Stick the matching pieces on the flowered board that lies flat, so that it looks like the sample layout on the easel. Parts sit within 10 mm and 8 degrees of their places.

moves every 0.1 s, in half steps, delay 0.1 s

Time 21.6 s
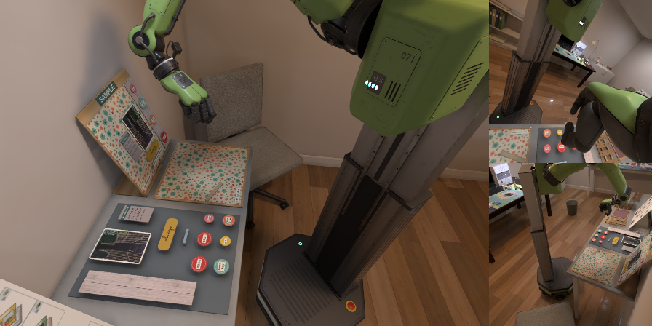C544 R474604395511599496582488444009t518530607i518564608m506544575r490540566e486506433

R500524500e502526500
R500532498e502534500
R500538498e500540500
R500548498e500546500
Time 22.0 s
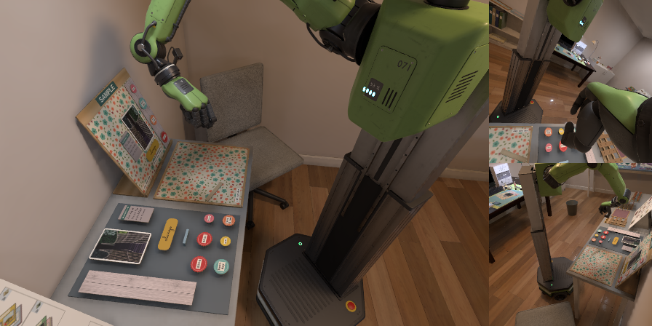C544 R474610395512599496582488444009t518530607i518564608m506544575r490540566e486513433

R500554500e498550498
R500556500e498550498
R500552498e498548500
R500550498e500546500
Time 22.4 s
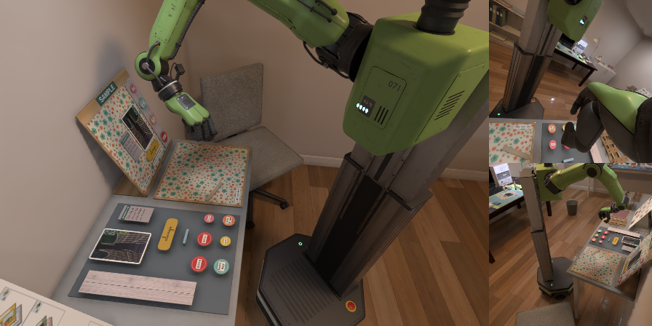C544 R474622395511599496582488444009t518530607i518564608m506544575r490540566e486524433

R500546498e500546500
R498546498e500546500
R498546498e500546500
R500550498e500546500
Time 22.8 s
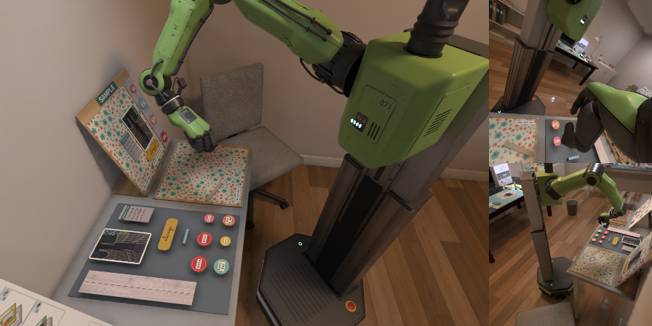C544 R474630395511599496582489444009t518530607i518564608m506544575r490540566e486531433

R500548498e500546500
R500548498e500546500
R498546498e500546500
R500546498e500546500
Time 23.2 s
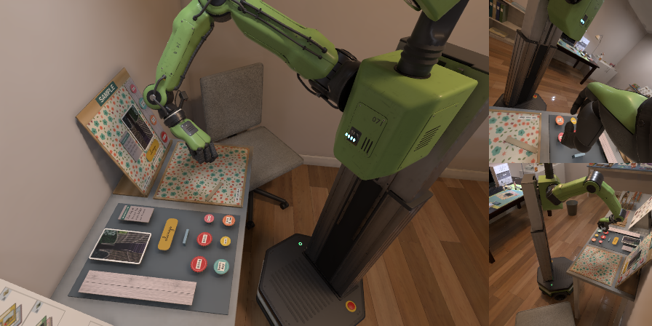C544 R474641395511599496582489444009t518530607i518564608m506544575r490540566e486542432

R500546498e500546500
R500546498e500546500
R498546498e500546500
R498546498e500546500
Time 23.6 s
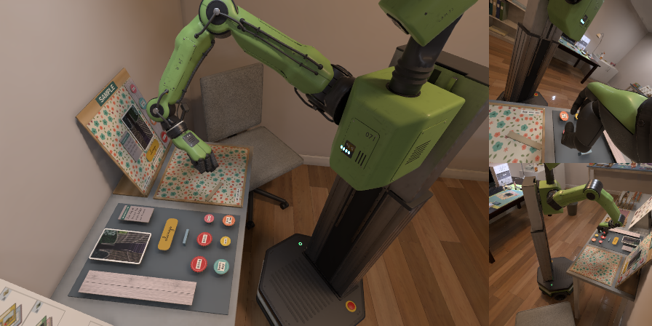C544 R474652395511599496582488444009t518530607i518564608m506544575r490540566e486554432

R500546498e500546500
R500548498e500546500
R500548498e500546500
R500546498e500546500
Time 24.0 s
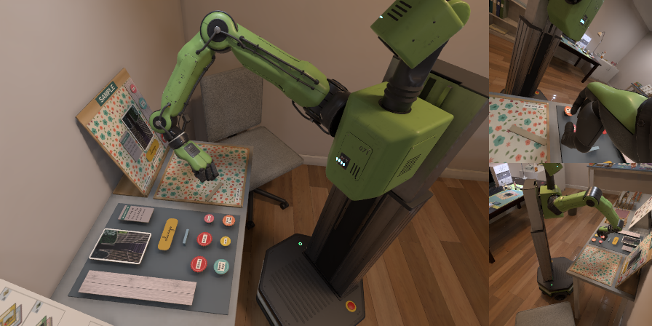C544 R474662395511599496582489444009t518530607i518564608m506544575r490540566e486564432

R500544498e500544500
R500538498e502542502
R498528500e502534502
R500518500e502522502
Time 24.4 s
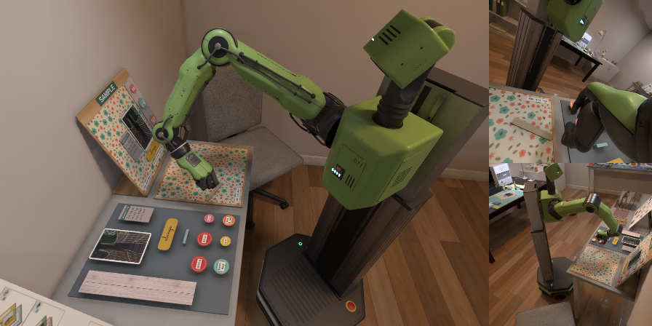C544 R474670395511599496582488444009t518530607i518564608m506544575r490540566e486571433

R500510500
hold
hold
hold
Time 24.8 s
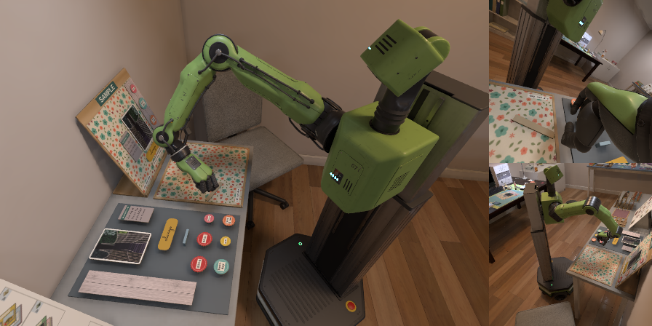C544 R474672395511599496582488444009t518530607i518564608m506544575r490540566e486574433

R500518500502500502500
R498534502502502506500
R500550504504502508500
R502558506504500508500
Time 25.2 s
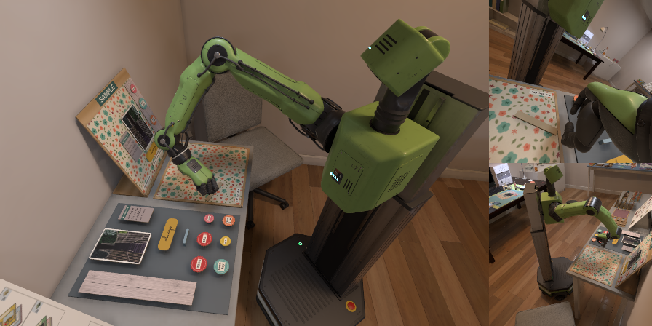C544 R474678395508600497582492443009t518530607i518564608m506544575r490540566e484576432

R504558508504498508500
R504552508502498508500
R504542508500498506500
R504530506500498504500
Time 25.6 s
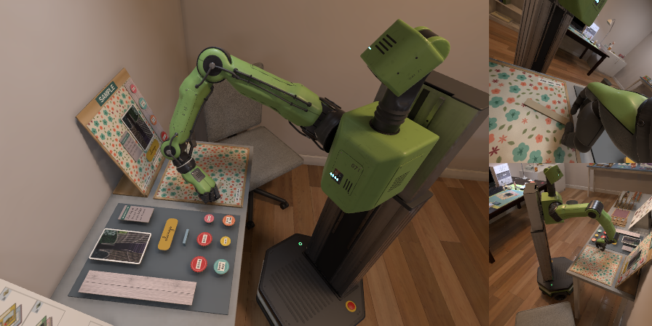C544 R475689397503600499583497444009t518530607i518564608m506544575r490540566e482582430

R502516502
R502504500502498502500
R502502500i499500500
R500502500500500500500
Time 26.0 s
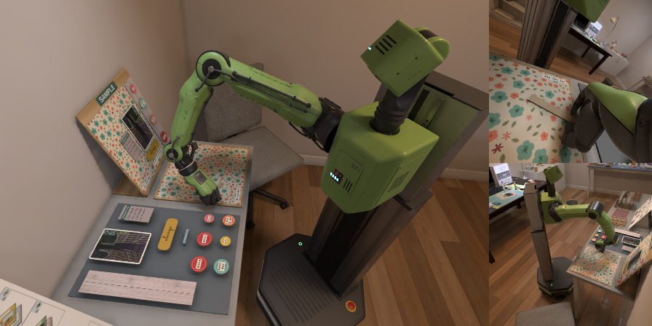C544 R475691398502600499583498445009t518530606i518564608m506544575r490540566e482582429

hold
R500504500i500501500
R500506502
hold
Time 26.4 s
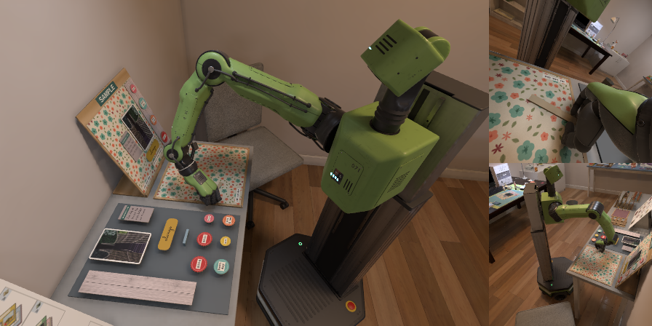C544 R475691398502600499583498445008t518530606i518564607m506544575r490540566e482583429

hold
Rt500503501i500497501
Rt500504501i500496501
hold
Ri500496501
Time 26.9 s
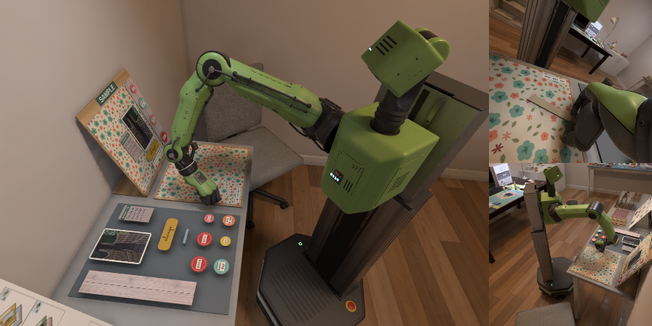C544 R475691398502600499583498445004t518533606i518561607m506543574r490540566e482583429

Rt500502501i500496501
Rt500497500i500500501
Rt500500499i500498499m500500499r500500499
Rt500502498i500497498m500500497r500500497
Rt500502499
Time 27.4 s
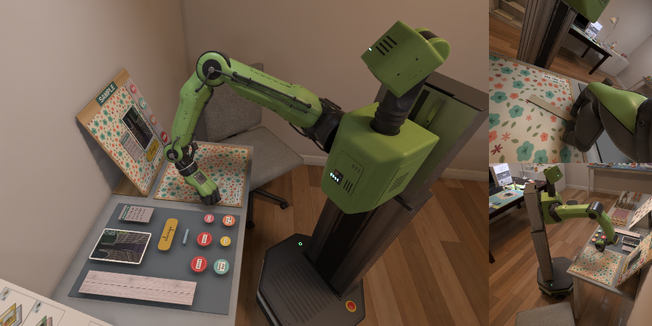C544 R475691398502600499583498445003t517534605i518560607m506543573r490540565e482583429

Rt500502500m500500497r500500497
Rm500500497r500500497
Rm500500497
Rm500500497r500500497
hold
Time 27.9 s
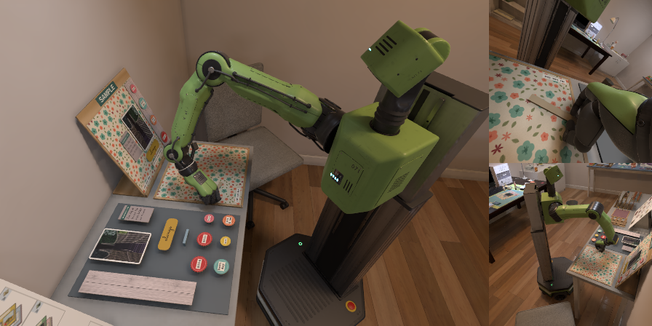C544 R475691398502600499583498445003t517534605i518560607m506544569r490540561e482583429

Rm500500497r500501498
hold
hold
R498500500m500501499r500501499
R498496500
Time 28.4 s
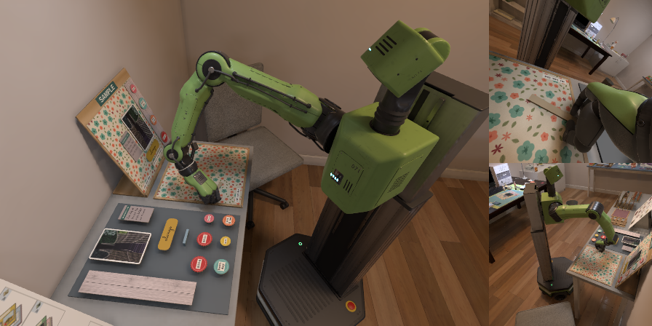C544 R475691398502600499583498445003t517534605i518560607m506544565r490541558e482583429

R498492498
R498488498498502500500t501503499i501496499
R492480498492502500500
R484472502486502502500
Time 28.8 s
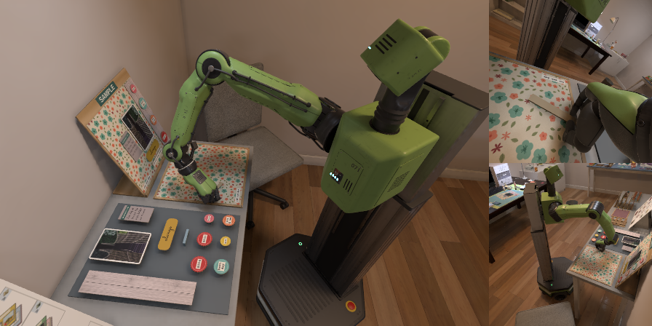C544 R474690397502600499583498444003t518534606i518559607m506545565r490542558e482582430

R474468508476500508500t500504498
R470464514468500512500
R470466516466500513500
R472468518466500515500
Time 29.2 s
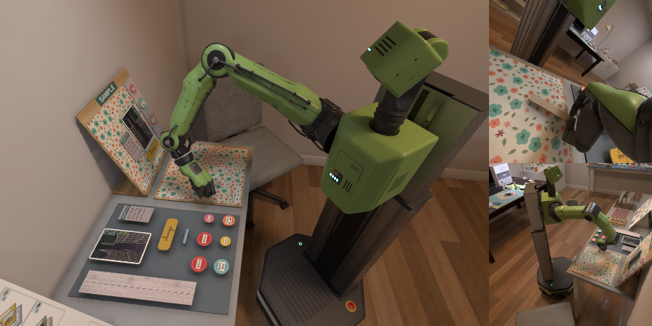C544 R469682398496598479583491445003t518534606i519559608m506545565r490542558e487582445

R472472516466500517500
R476474516466500517500
R478476516468500520500
R480478516468500520500
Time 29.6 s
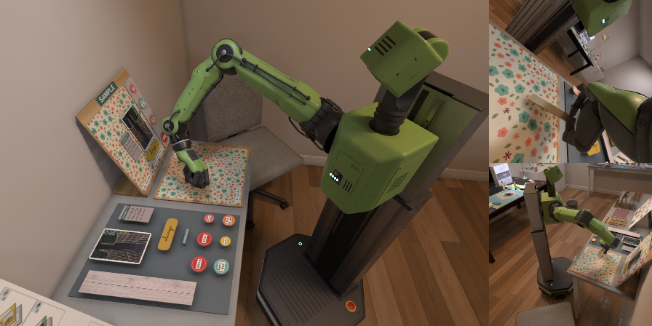C544 R463677400486590458584488447003t518534606i519559608m506545565r490542558e492585456

R482482516468500520500
R484484516468500520500
R484486514468500522500
R486488512470502524500
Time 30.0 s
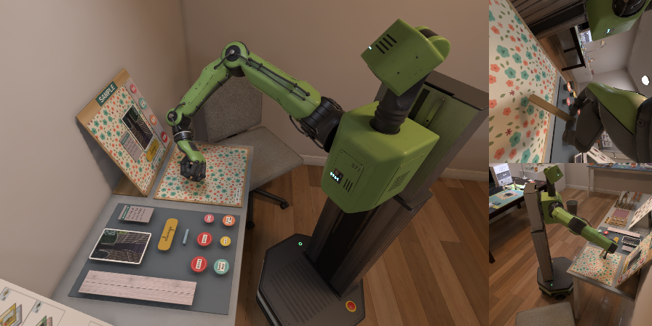C544 R459672403474574439586488450003t518534606i519559608m506545565r490542558e498592467

R488488512470502524500
R488488514470502524500
R490494512470504524500
R490496510470504524500
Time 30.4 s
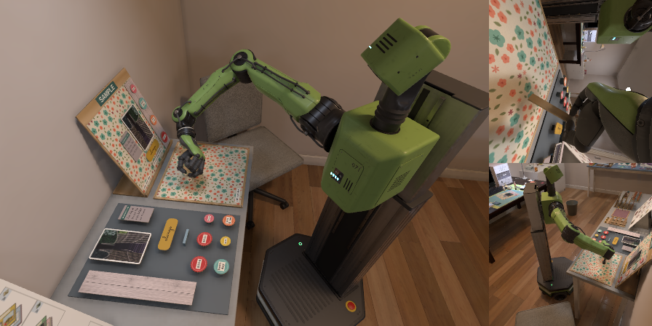C544 R455668406461550423587493451003t518534606i519559608m506545565r490542558e507605478

R490496508472504524500
R492496508472506526500
R494498506474506526500
R496500506476508522500
